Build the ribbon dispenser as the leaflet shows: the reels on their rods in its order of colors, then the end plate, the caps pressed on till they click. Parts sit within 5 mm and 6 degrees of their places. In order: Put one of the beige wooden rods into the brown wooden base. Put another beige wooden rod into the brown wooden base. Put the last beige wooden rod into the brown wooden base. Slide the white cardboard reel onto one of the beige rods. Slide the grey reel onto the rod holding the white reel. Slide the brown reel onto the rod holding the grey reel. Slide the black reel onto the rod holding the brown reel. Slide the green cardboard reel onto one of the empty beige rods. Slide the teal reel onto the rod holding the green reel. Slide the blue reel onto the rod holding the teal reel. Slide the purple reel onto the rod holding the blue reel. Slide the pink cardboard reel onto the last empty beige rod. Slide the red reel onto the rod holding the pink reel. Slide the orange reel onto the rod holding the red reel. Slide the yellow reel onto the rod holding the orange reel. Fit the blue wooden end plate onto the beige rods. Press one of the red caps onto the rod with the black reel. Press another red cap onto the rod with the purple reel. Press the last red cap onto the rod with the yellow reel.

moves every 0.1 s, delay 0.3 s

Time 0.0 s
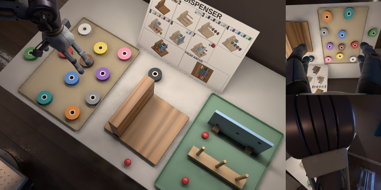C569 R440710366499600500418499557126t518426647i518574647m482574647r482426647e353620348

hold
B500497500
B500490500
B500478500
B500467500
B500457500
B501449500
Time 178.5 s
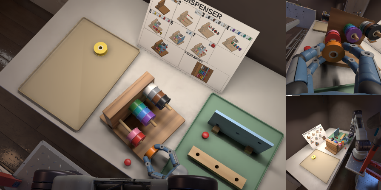C569 R511765298433515573568473568039t519473646i518528646m482528646r482472646e530665254

R488500512
R488500512
R490500509
R494500506
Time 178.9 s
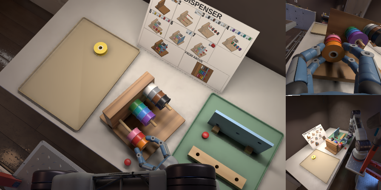C569 R504765305433513573569473568039t519473646i518528646m482528646r482472646e529664260

hold
hold
hold
hold
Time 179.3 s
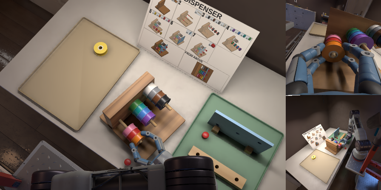C569 R500765309433513573569473568039t519473646i518528646m482528646r482472646e529664262

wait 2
Rt499511497i500484495m500486496r500515496
Rt500504499i500494499m500494499r500506499
Rt500499500i500501500m500501500r500499500
hold
Rt500499500
Ri500501500m500501500r500499500
Rt500498500i500502500m500502500r500498500
R501500499t500493500i500507500m500507500r500494500
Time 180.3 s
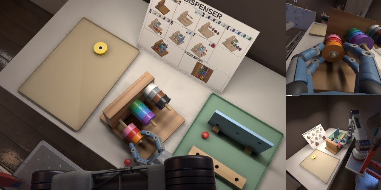C569 R500765309433513573569473568043t519471647i518530647m482530646r482470647e529664262

R503500497t500490500i500509500m500510500r500491500
R506498494t499491500i500509500m500509500r500491500
R510493490500499498500
R513485488499498496500m500502500
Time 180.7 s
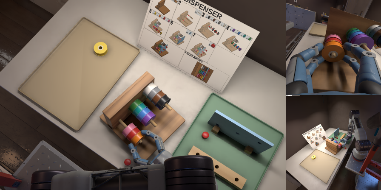C569 R501765308433513573569473568051t519466647i518534647m482534646r482466647e529664262

R513471491497496492500t500499500
R510458497495495489500
R504449507494494486500
R498448516494493485500
